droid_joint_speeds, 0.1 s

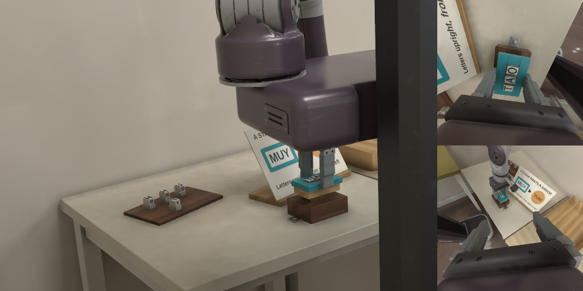R joints 57 32 4 131 53 54 -5, 306 -301 316, 36 64 -68, 93 -27 24, 94. L joints -38 46 52 60 -2 23 141, 376 -59 77, 0 2 -100, -98 -18 0, 56. Torso joints 909. Base. Camera -917 615 578, 91 -32 -27, -36 -93 -8

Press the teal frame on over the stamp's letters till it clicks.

[0.00, 0.00, 0.00, 0.00, 0.00, 0.00, 0.00, 0.00, 0.00, 0.00, 0.00, 0.00, 0.00, 0.00, 0.00, 0.51, 0.000, 0.000, 0.000, 0.00]
